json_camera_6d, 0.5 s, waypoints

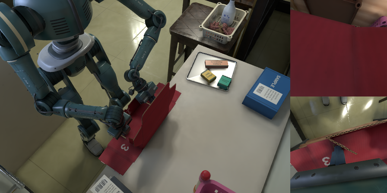R -99 167 1101, 9 46 89, 56 -76 33, 0. L 67 50 1186, 63 72 29, 57 -68 46, 2. Base. Camera 1734, -4 -58 -81
{"right": {"position": [-0.099, 0.167, 1.101], "rotation": [-0.821, -0.469, 0.325, 0.563, -0.756, 0.332], "gripper": 0.000}, "left": {"position": [0.067, 0.050, 1.186], "rotation": [-0.534, 0.126, 0.836, 0.566, -0.682, 0.464], "gripper": 0.002}, "base": [0.000, 0.000, 0.000]}

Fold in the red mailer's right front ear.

{"right": {"position": [-0.167, 0.149, 1.079], "rotation": [-0.809, -0.361, 0.464, 0.557, -0.723, 0.408], "gripper": 0.000}, "left": {"position": [0.069, 0.057, 1.198], "rotation": [-0.546, 0.108, 0.831, 0.570, -0.680, 0.462], "gripper": 0.000}, "base": [0.000, 0.000, 0.000]}
